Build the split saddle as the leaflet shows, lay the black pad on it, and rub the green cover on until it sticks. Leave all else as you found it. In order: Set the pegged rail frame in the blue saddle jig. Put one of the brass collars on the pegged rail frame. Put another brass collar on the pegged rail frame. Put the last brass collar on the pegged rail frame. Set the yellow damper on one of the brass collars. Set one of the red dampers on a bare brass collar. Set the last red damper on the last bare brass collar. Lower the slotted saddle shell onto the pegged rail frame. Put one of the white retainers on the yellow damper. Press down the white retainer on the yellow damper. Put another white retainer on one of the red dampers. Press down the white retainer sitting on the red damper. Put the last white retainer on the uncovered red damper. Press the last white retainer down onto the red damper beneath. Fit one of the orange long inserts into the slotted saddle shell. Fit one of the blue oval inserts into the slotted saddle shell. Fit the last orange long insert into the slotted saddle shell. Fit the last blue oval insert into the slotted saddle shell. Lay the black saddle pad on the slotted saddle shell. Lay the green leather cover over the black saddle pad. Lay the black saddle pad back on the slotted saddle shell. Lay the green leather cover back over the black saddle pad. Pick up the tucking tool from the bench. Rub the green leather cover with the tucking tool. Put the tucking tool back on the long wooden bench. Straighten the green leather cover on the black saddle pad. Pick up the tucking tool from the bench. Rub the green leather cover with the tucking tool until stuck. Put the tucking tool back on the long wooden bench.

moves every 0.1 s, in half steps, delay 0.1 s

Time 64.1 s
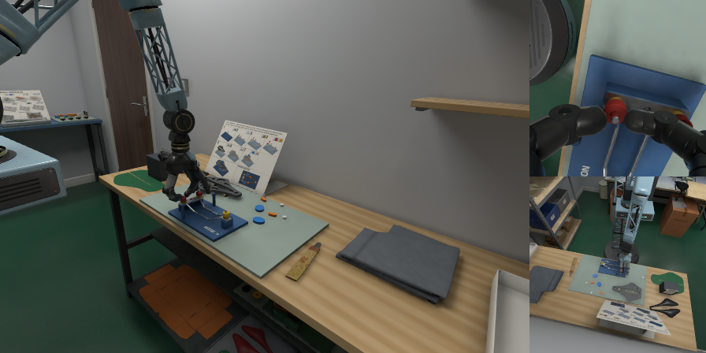C521 R432609473500600500549500587017t500477658i530603672m500518660r470604672e404430447

R500482500t500490500i500515489m500511500r500513491
R499470497t500489501i500511491m500511500r500509493
R501458498t500493501i500508494r500506495e469472482
R502446501r500505495e461466475
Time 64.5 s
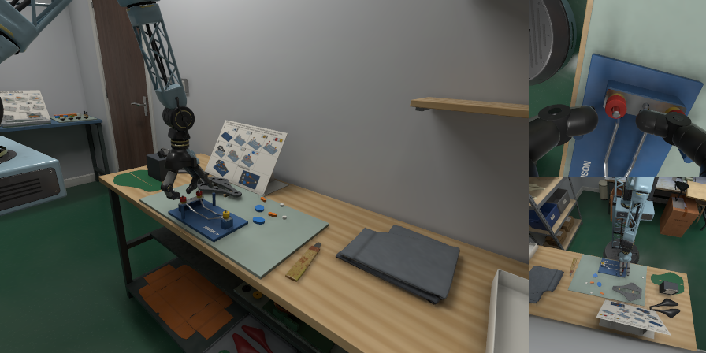C521 R432604473500600500549500587041t500466658i530621660m500530660r470620661e401426444

R499444502t500499500i500502498
R500464500t500500499r500504497
hold
hold
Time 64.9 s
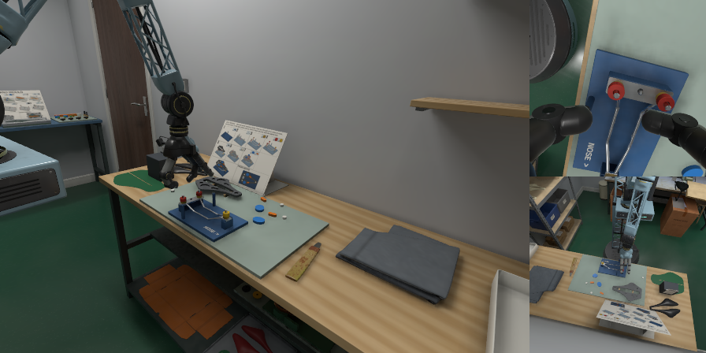C521 R432595473500600500549500587045t500464658i530624657m500533660r470622659e396421440

Rr500502498
hold
Rt500494507i500496504m500507506r500495504
Rt500477518i500485512m500525517r500485512
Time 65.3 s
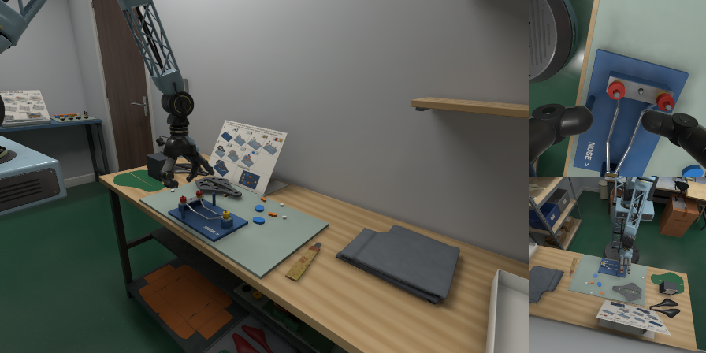C521 R432595473500600500549500587045t500464658i530624657m500533661r470625657e396421440

Rt500459520i500474518m500544518r500474518
Rt500453511i500474516m500547510r500472517
Rt500468502i500480510r500479510
Rt500482497m500514498
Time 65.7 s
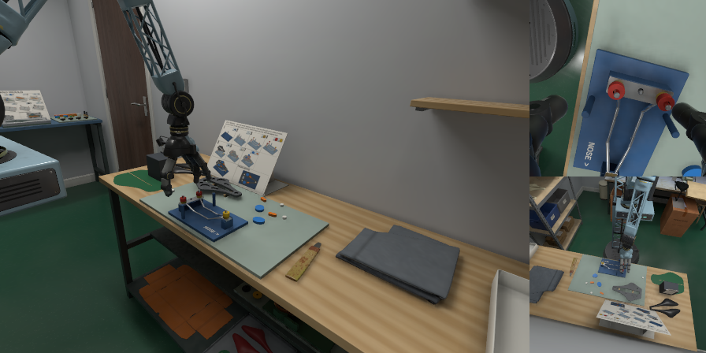C521 R432595473500600500549500587140t500420679i530598675m500583680r470597676e396421440

Rt500492498
hold
R501500503t500497499
R507496523500506500500
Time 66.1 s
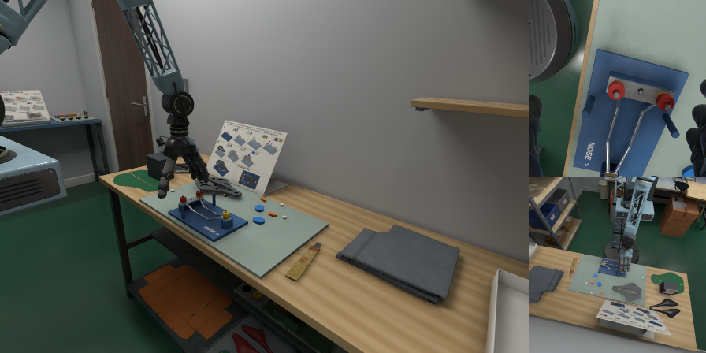C521 R432595473500600500549500587152t500408676i530591678m500591678r470590678e396421441

R515496547500514500500
R522504571500524500500
R526514585500530500500
R528520591500532500500
